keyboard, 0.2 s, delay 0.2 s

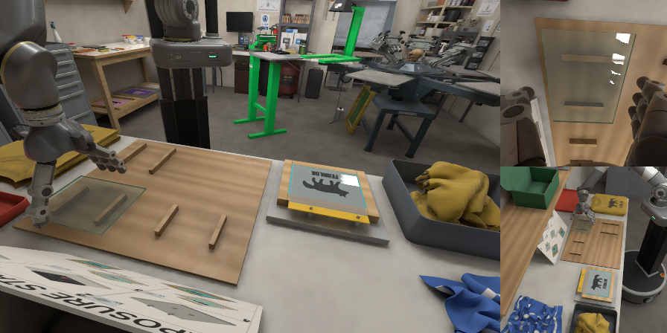R -389 363 414, 0 100 0, 23 0 97, 152, tips 0 -100 171, 30 98 173, 0 99 172, -30 99 172. Base. Camera 435, 2 56 83, 100 -4 0

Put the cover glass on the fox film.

> f9 w1 thumb 0 -6 -3 index 0 4 -2 middle 0 3 -1 ring 0 3 -1
